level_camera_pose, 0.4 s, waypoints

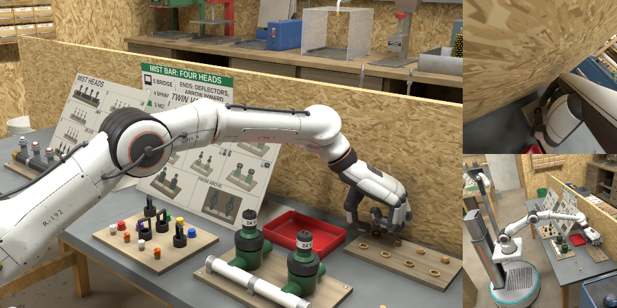R 331 559 977, 5 100 -1, 98 -5 -18, 10, tips 24 44 154, 25 89 157, 9 62 105, -14 57 94, -30 56 84. Base. Camera 581, 0 35 94, 100 0 0
R583640494505600499598495482010t500500500i500500500m500500500r500500500l500500500 B500500500

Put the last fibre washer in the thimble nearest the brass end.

R583641494505600499598495481009t500502500i500498500r500500499l500500499
